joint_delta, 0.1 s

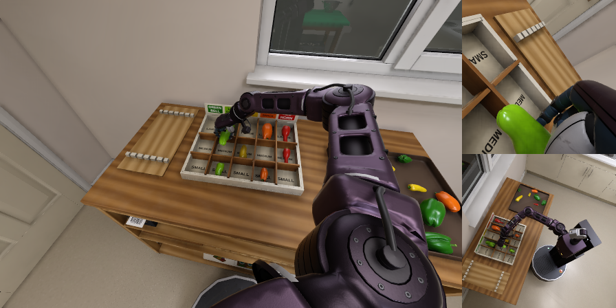R joints 90 62 -111 81 111 -33 -43, 558 -321 95, 12 -11 -99, 69 72 0, 21, tips 14 16 104, 13 61 105, 6 37 53, -9 36 47, -18 36 43. Torso joints 683. Base. Head -34 49. Camera 113 -50 582, 54 -37 -75, -57 -82 0

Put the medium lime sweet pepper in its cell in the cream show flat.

R501499499501498500503485t500512498i501489498m500500500r500499500l500500500
